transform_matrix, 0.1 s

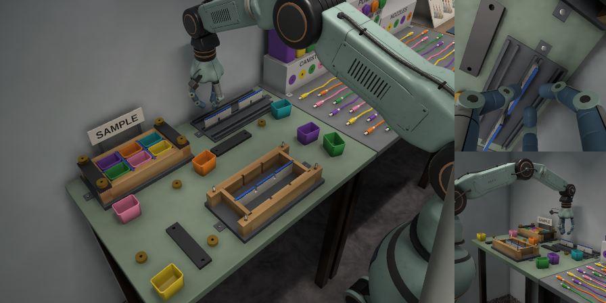R 653 5 872, 0 0 -100, 100 -1 0, 26, tips 0 -21 146, 18 10 147, -18 10 146. Base. Camera -93 534 1496, 59 -46 -67, -65 -76 -5
matrix: 0.010 1.000 0.001 0.653 1.000 -0.010 0.000 0.005 0.000 0.001 -1.000 0.872; gripper: 0.026; thumb: 0.000 -0.021 0.146; index: 0.018 0.010 0.147; middle: -0.018 0.010 0.146
base: 0.000 0.000 0.000

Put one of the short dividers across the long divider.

matrix: 0.010 1.000 0.002 0.654 1.000 -0.010 0.000 0.005 0.000 0.002 -1.000 0.863; index: 0.018 0.010 0.146
